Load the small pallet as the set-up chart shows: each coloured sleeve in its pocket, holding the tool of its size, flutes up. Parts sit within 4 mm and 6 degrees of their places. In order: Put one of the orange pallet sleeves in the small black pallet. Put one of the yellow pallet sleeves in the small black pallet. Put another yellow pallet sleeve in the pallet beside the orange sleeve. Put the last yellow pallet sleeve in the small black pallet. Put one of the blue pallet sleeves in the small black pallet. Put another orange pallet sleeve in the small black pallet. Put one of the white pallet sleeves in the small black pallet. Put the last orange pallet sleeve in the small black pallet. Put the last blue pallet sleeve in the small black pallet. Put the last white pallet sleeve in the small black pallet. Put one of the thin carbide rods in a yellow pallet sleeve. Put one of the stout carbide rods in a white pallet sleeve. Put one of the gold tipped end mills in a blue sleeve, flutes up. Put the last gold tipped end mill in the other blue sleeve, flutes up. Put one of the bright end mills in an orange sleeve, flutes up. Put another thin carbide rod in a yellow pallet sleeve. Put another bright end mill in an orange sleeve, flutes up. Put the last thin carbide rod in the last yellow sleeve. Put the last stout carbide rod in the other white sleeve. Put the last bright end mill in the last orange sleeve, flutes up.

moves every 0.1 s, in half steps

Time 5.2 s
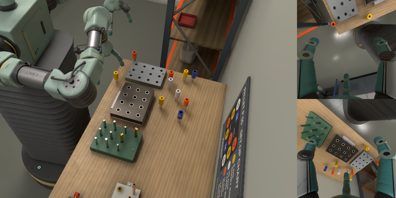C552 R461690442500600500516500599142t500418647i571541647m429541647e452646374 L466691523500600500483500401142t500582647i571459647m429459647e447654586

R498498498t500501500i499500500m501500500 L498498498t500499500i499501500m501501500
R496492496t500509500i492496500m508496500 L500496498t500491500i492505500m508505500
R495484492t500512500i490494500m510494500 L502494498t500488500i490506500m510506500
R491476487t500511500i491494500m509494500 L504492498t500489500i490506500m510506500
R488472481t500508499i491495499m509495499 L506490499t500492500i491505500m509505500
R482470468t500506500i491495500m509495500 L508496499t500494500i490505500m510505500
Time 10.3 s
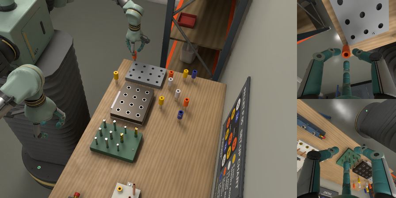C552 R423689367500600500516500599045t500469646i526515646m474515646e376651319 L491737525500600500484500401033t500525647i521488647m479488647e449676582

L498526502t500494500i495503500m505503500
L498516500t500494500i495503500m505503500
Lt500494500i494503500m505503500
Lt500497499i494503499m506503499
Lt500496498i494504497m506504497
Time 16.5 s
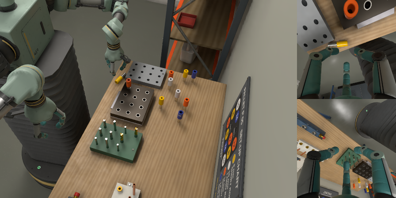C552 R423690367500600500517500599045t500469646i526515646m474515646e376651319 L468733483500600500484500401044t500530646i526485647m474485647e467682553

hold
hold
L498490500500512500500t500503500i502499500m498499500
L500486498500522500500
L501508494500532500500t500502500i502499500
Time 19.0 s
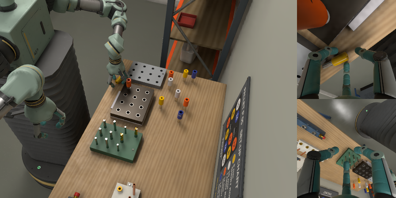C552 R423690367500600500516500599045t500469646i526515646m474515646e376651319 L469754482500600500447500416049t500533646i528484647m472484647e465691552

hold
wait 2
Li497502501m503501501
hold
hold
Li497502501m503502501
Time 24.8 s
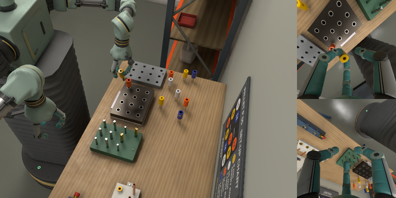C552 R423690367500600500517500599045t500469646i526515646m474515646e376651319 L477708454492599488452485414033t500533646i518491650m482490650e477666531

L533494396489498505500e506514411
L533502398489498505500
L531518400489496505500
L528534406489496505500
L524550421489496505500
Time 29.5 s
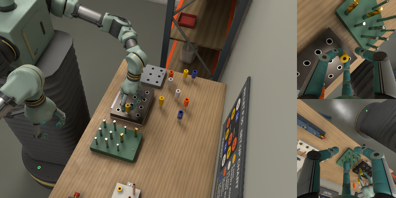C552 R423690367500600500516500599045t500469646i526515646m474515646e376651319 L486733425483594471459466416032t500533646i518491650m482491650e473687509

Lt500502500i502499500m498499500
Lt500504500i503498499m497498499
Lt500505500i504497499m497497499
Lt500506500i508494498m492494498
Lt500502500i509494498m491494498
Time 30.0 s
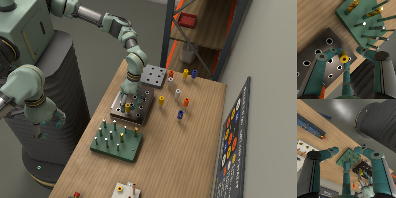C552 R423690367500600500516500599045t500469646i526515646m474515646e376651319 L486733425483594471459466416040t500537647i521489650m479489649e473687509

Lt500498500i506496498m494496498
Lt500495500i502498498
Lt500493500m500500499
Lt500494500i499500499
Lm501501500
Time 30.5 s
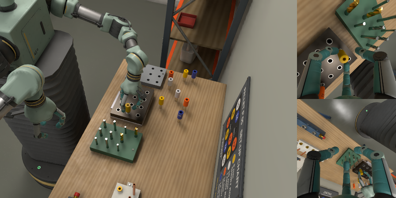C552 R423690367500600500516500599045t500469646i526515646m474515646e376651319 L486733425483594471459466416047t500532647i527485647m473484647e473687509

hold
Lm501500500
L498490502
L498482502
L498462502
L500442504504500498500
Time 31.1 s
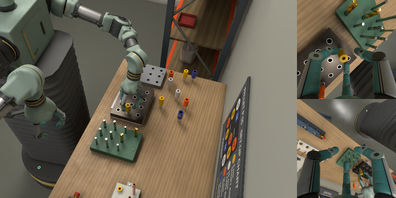C552 R423690367500600500516500599045t500469646i526515646m474515646e376651319 L486732425483594471459466416045t500531647i527485647m474485647e473686509

L519426512508500495500
L543420522511500493500
L572428534515500492500
L593440544517500490500
L606452551517500490500
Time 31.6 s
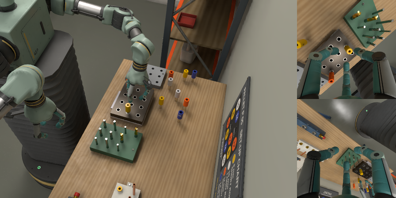C552 R423690367500600500517500599045t500469646i526515646m474515646e376651319 L494719428486596477457473414045t500531647i527485647m474485647e477672507

L615462554517500490500e503434468
L616470554517500490500
L616480554517500488500
L604496549519500488500
L587512543519500488500
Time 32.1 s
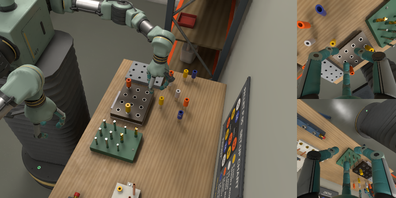C552 R423690367500600500516500599045t500469646i526515646m474515646e376651319 L519714439493599489456487411045t500531647i527485647m474484647e477660500

L558524530519500488500
L532526519517500488500
L511520509513500489500
L501510506507500493500
hold
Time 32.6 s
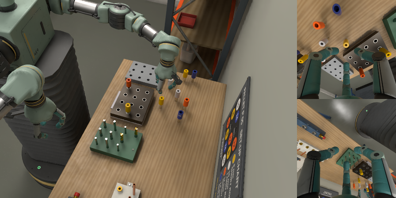C552 R423690367500600500517500599045t500469646i526515646m474515646e376651319 L527718443499600499456499410045t500531647i527485647m474484647e475659491

hold
hold
L496498502
hold
hold
L495498507
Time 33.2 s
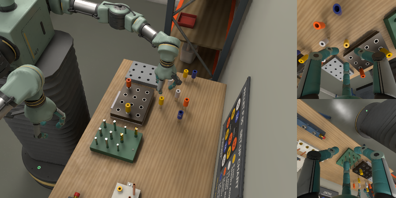C552 R423690367500600500516500599045t500469646i526515646m474515646e376651319 L527718443500600500455500410045t500531647i527485647m474484647e475659491

L493498511 B501500498
L492498519500498500500 B503500495
L489498525500496500500 B505500491
L488498534500494500500 B506501488
L485498542500492500500 B507501486
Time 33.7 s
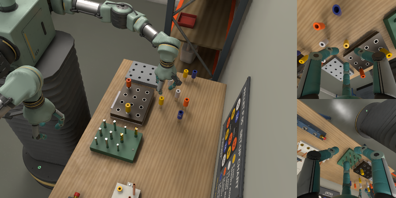C552 R422690365500600500519500598045t500469646i526515646m474515646e374651319 L527718442500600500455500411045t500531647i527485647m474484647e478660494

L480496551500492500500 B508501483
L478496560500490500500 B510500481
L476496564500490500500 B511500479
L477498567500488500500 B512501478
L475498572500488502500e507518582 B512501476
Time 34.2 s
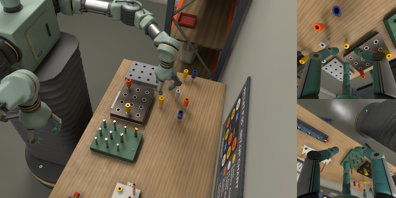C552 R420690361500600500525500597045t500469646i526515646m474515646e369651318 L528718442501600500455501411045t500531647i527485647m474484647e489661501

L474498575498488502500e506514582 B512501476
L474498577498486502500e504516583 B512500476
L472498574500486500500e502510580 B512501476
L473496573500488500500e501510576 B512501476
L476498571500488500500 B512501478
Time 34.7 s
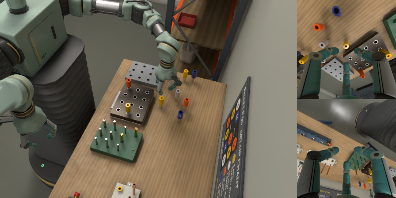C552 R417690357500600500534500594045t500469646i526515646m474515646e362651318 L527718442501600500455500411045t500531647i527485647m474484647e500663507

L478498567500490500500 B511500480
L479498561501490502500 B510500482
L481498552501492502500 B508501483
L483496548500492500500 B507501486
L487498541500494500500 B505500489
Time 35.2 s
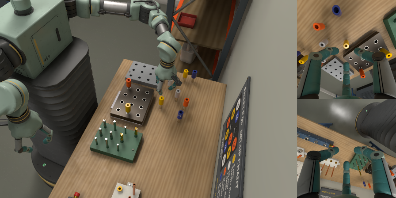C552 R415690353500600500540500592045t500469646i526515646m474515646e358651318 L527718442500600500455500411045t500531647i527485647m474484647e507664510

L490496531500494500500 B504500492
L492498520
hold
hold
hold
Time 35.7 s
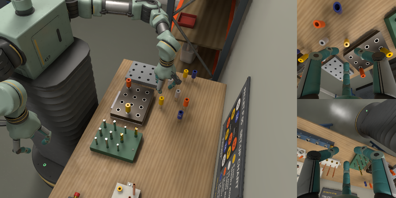C552 R414690352500600500541500591045t500469646i526515646m474515646e356651318 L527718444500600500456500410045t500531647i527485647m474484647e509664512

hold
hold
L499490503
L498486501
L498508501
L499542498
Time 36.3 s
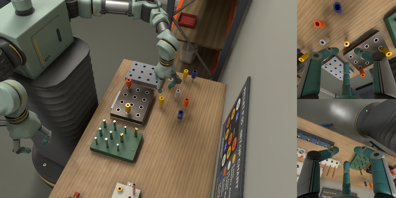C552 R414690352500600500541500591045t500469646i526515646m474515646e357651318 L527717444500600500456500410045t500531647i527485647m474484647e509664512

L499574498
L499584498
L500574500
L499554503
L499530503
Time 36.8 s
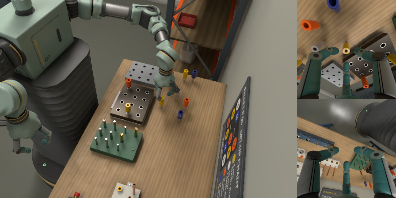C552 R414690352500600500541500591045t500469646i526515646m474515646e357651318 L527731443500600500456500410045t500531647i527485647m474484647e508672511

hold
hold
hold
hold
L499516503t500495500i496502500m505503500
L499532503
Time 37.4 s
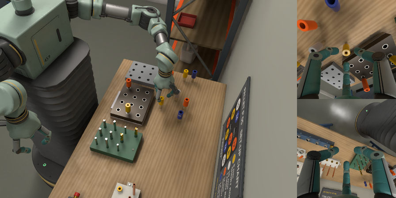C552 R414690352500600500541500591045t500469646i526515646m474515646e357651318 L527734443500600500456500410044t500530647i526485646m474485647e507674511

L499540503t500495500i496502500
L501534502t500495500i496502500m505503500
L501524502t500495500i496502500m505503500
L499516503t500495500i496502500m505503500
Lt500495500i496502500m505503500
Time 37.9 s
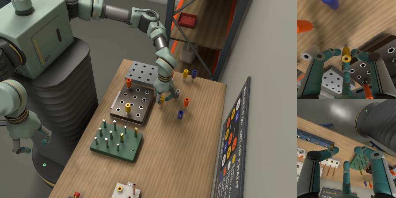C552 R414690352500600500541500591045t500469646i526515646m474515646e357651318 L527740443500600500456500410028t500521647i520488647m482489647e507677511

Lt500495500i496502500m505503500
Lt500495500i496503500m505503500
Lt500495500i496503500m503502500
L499494503t500497498i496502498m505503497
L499488503t500494496i491505495m510506494
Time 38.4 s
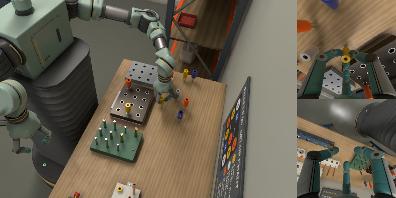C552 R414690352500600500541500591045t500469646i526515646m474515646e357651318 L527741443500600500456500410020t500517647i518490647m485491648e507678511

L495468504t500490494i486508492m515509491
L487446505e504478505
L461426510m514507492
L434418517
L405426525
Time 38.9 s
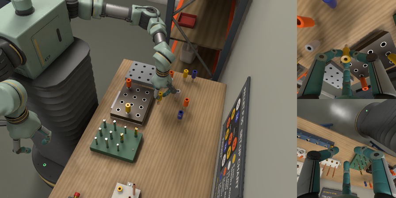C552 R414690352500600500541500591045t500469646i526515646m474515646e357651318 L524733444500600500456500410018t500517646i517490646m486493646e507673513

L386440533
L374458535
L370470534
L368480535e496514512
L372492534
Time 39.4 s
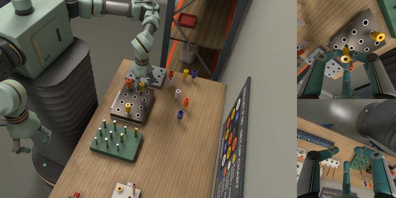C552 R414690353500600500541500591045t500469646i526515646m474515646e357651318 L499723450501600500456500410018t500517646i517490646m486493646e507671519

L387508530
L411522525
L442530516i487508493m514506493
L468530510
L487520505
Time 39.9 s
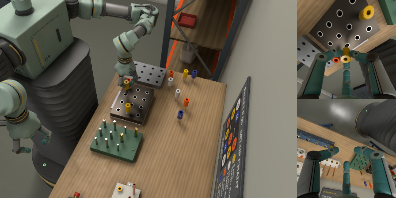C552 R414690352500600500541500591045t500469646i526515646m474515646e357651318 L483727454501600500456500410018t500517646i517491646m487492646e506677519

L495510504
hold
hold
hold
L499498503
L499502503
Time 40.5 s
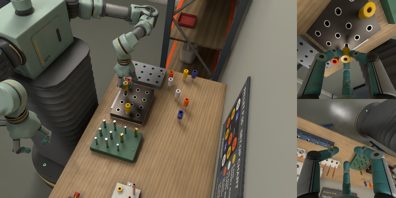C552 R414690352500600500541500591045t500469646i526515646m474515646e357651318 L482728454500600500456500410018t500517646i517491646m487492646e506678519

L497506503
L497510503
L497512503
L499512503
L499512503
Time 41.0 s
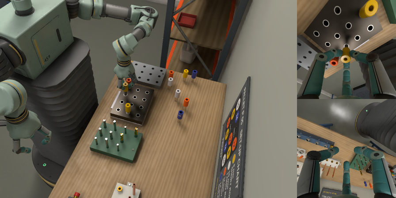C552 R414690352500600500541500591045t500469646i526515646m474515646e357651318 L482731454500600500456500410018t500517646i517491646m487492646e506679520

L497512503
L497512503m514505493
L496512501
L496512501
L496510501
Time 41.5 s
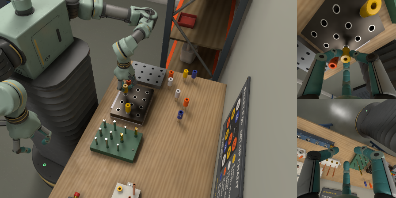C552 R414690352500600500541500591045t500469646i526515646m474515646e357651318 L482733454500600500456500410018t500517646i517491646m487492646e505681520

L497510503
L499510503
L499512503
hold
hold
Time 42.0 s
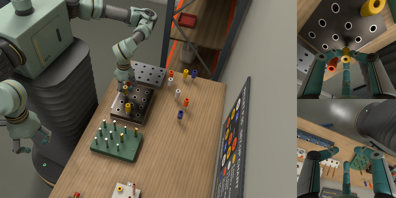C552 R414690352500600500541500591045t500469646i526515646m474515646e357651318 L482736454500600500456500410018t500516646i517491646m487492646e505682520

hold
L499498503t500493497i489506495m510504495
L499490503t500498499i496502498m504501498
L499468503500498500500t500501500i501500500m499500500
L504444505500496500500t500502500i502499500m498499500
L527428515498490501500t500503500i503499500m498499500e506458517
L558428529498484501500t500504500i503498500m497498500e502456544
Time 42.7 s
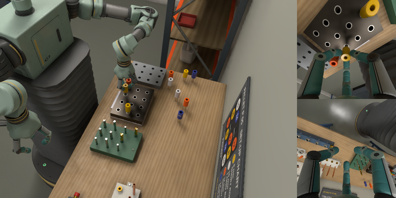C552 R414690352500600500541500591045t500469646i526515646m474515646e357651318 L483730455500600500458500409023t500519646i519490646m485491647e506678520

L592446546500478500500t500510500i508495500m489494500
L616466559500476500500t500510500i506496500
L630484566500474500500
L637494568500474500500
L639500567500474500500
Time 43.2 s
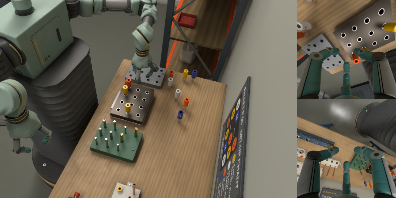C552 R414690353500600500541500591045t500469646i526515646m474515646e357651318 L504723465500600500472500404043t500530646i526485646m474485647e504671534

L639502567500474500500
L639502567499476498500
L638502570499476498500
L638502570501476497500
L638504570501474497500
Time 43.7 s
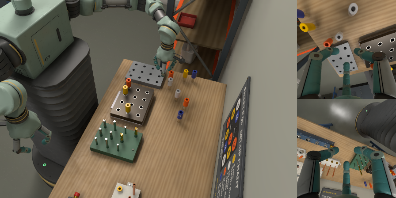C552 R414690353500600500541500591045t500469646i526515646m474515646e357651318 L532724477499600500489500401044t500530646i526485646m474485647e502668541

L637506568501474497500e512498474
L636512564499474498500
L620528557499476498500
L598542549499476498500
L563548532501476497500
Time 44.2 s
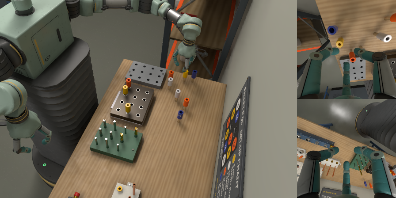C552 R414690353500600500541500591045t500469646i526515646m474515646e357651318 L557728489499600499506499400044t500530646i526485646m474485647e504668536

L532542518501476497500
L511528507501482497500
hold
hold
hold
